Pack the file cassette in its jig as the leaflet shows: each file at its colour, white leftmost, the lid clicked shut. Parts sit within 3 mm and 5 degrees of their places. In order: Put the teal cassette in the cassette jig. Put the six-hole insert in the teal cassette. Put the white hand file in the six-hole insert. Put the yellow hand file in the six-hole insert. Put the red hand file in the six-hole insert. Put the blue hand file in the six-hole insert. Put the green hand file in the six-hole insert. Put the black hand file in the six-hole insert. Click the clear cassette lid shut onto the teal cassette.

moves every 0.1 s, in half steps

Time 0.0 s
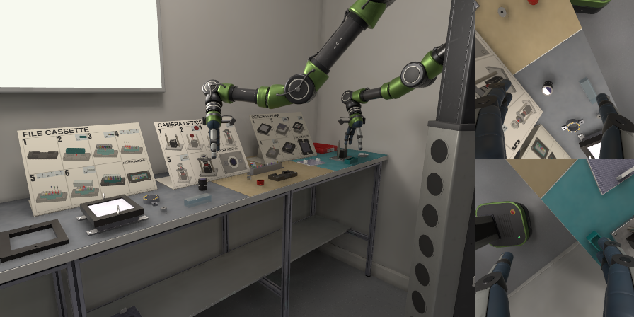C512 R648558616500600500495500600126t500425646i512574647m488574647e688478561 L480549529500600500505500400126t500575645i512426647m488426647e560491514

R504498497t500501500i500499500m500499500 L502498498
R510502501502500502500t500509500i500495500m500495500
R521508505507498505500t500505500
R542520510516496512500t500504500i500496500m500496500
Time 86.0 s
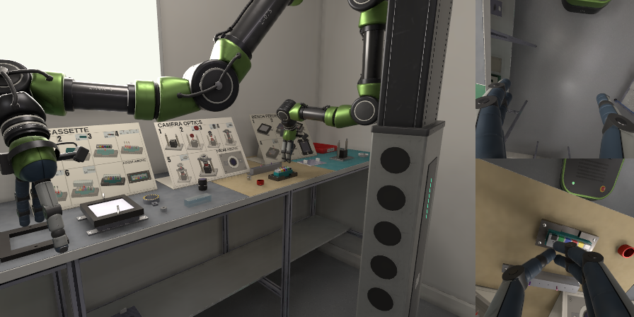C512 R560570584493600498455495411000t500493645i512506647m488505646e619510511 L425549362500600500576500435126t500575645i512426647m488426647e491491409

hold
hold
R502504502
R504512501
R504520501
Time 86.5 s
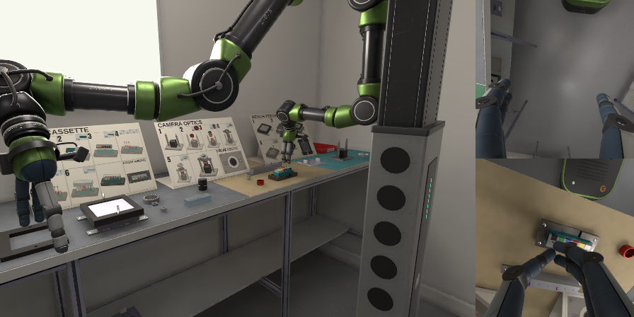C512 R560570584493600498455495411000t500493645i512506647m488505646e619510511 L425549362500600500576500435126t500575645i512426647m488426647e491491409

R504526501t500502499i500497498
R502524502t500501500i500499500
R502520502t500499500i500501500m500501500
R502514502t500498500i500502500m500503500
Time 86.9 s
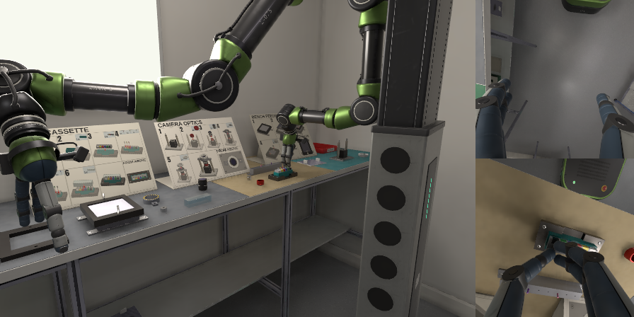C512 R560575585493600498455495411000t500492646i512507648m488505646e619510512 L425549362500600500576500435126t500575645i512426647m488426647e491491409

Rt500496500i500503500m500504500
Rt500495500i500504500m500505500
Rt500494500i500507499m500506500
Ri500505499m500505500
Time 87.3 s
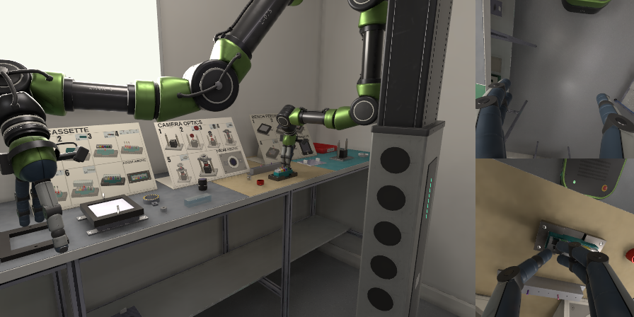C512 R560575585493600498455495411008t500486646i512512647m488511646e619510512 L425549362500600500576500435126t500575645i512426647m488426647e491491409

hold
Ri500501500
hold
hold
Rm500501500
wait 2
R502490498
R499480496500504500500t500496500i500504500m500505500
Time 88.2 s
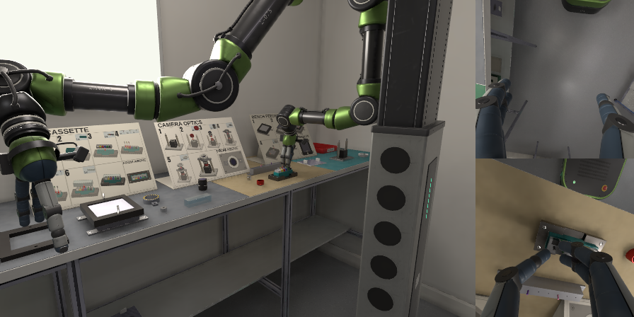C512 R560575585493600498455495411012t500485646i512514646m488514646e619510512 L425549362500600500576500435126t500575645i512426647m488426647e491491409

R488460486500516500500t500487500i500513500m500513500
R474444473498530498500t500480500i500521500m500520500
R454436456498550500500t500475500i500525500m500525500
R437440440496566503500t500473500i500527500m500527500
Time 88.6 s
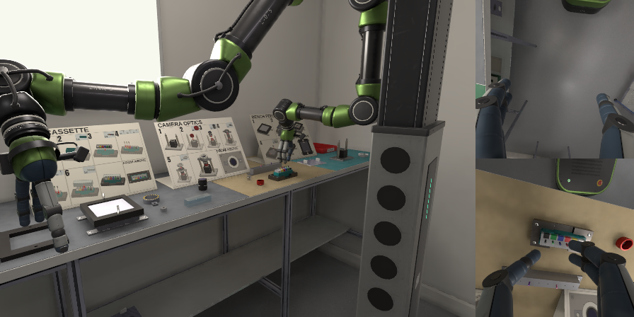C512 R557568581493600498444495418050t500466646i512533647m488533647e618510513 L425549362500600500576500435126t500575645i512426647m488426647e491491409

R425454426498576512500t500473500i500528500m500528500
R420468416501578522500t500478500i500523500m500523500
R419484414501576536500t500487499i500514499
R424494416500574544500t500494499
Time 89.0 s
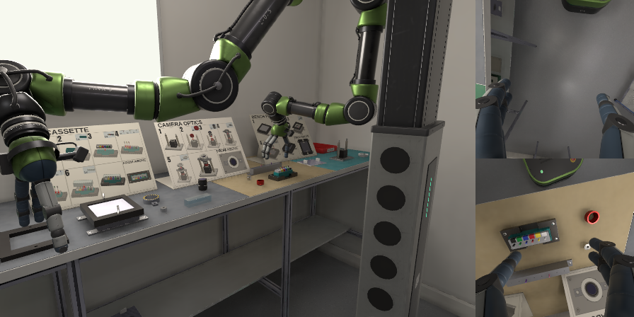C512 R543562569483599504416488447108t500437646i512562647m488562647e614510516 L425549362500600500576500435126t500575645i512426647m488426647e491491409

R428498421495574549500
R433500426488574548500
R438500434480576543500
R441502438473578538500
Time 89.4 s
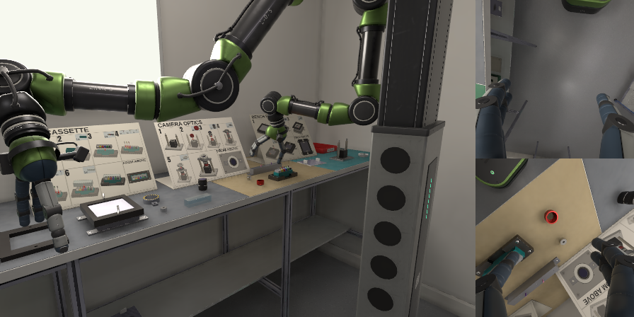C512 R533561558464593511408467480112t500435645i512564646m488564647e616510515 L425549362500600500576500435126t500575645i512426647m488426647e491491409

R443500441468580531500
R446500443463580525500
R446500445460580516500
R446498445457580508500
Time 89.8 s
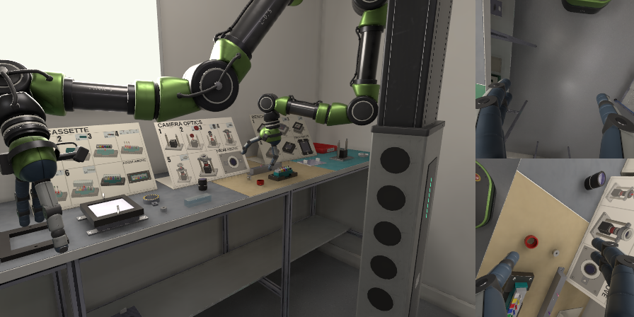C512 R522561548454588515418452532112t500435645i512564646m488564647e614510516 L425549362500600500576500435126t500575645i512426647m488426647e491491409

R442498443455580498500
R437498442456578488500
R433498439457576478500
R428498435457572468500
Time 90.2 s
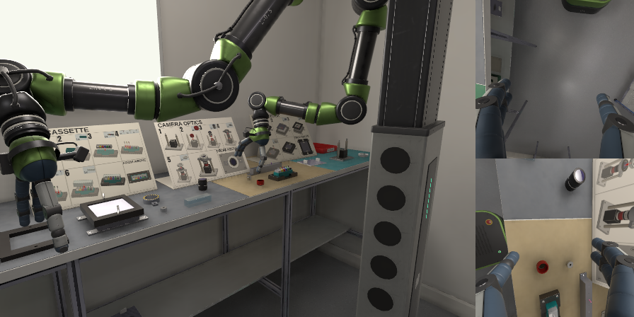C512 R513561540462592513437464569112t500435645i512564646m488564647e604510519 L425549362500600500576500435126t500575645i512426647m488426647e491491409

R424498430462570461500
R419496426468568456500
R416496421474570461500
R416496419480574471500
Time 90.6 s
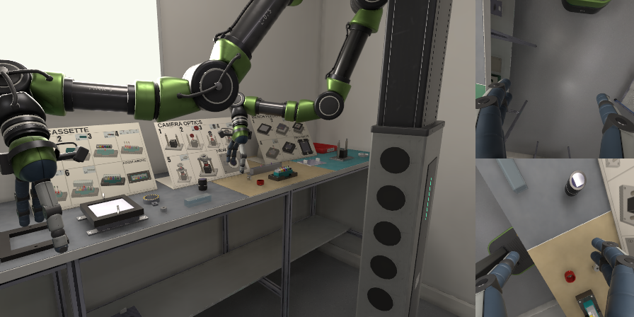C512 R499562527490599504469493595112t500435645i512564646m488564647e584505523 L425549362500600500576500435126t500575645i512426647m488426647e491491409

R418496418485580482500
R420498418491586491500
R420500420495590497500
R420506420498590500500
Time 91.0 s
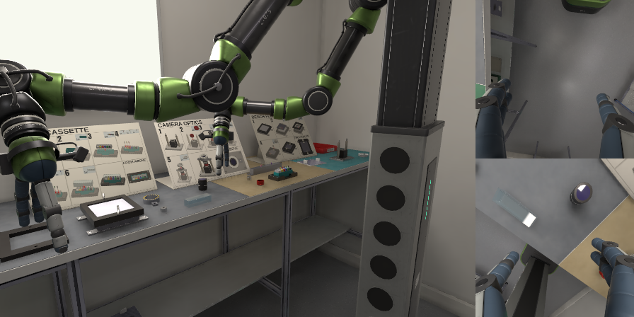C512 R486562514500600500515500599112t500435645i512564646m488564647e575501521 L425549362500600500576500435126t500575645i512426647m488426647e491491409

R421522422500590500500
R423540424500586502500
R430560433500578502500
R442574443501566504500
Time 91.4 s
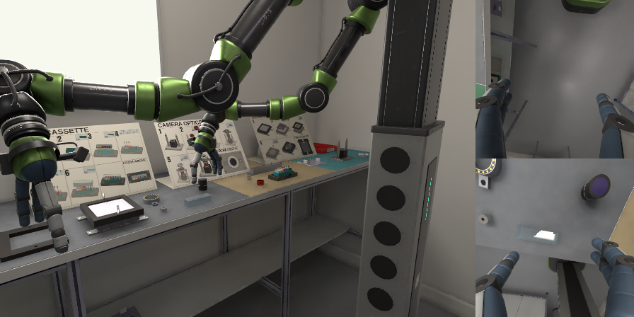C512 R475566503502600500554499584112t500435645i512564646m488564647e569498516 L425549362500600500576500435126t500575645i512426647m488426647e491491409

R460568461501548504500
R477554477501530504500
R490534489501516504500
hold
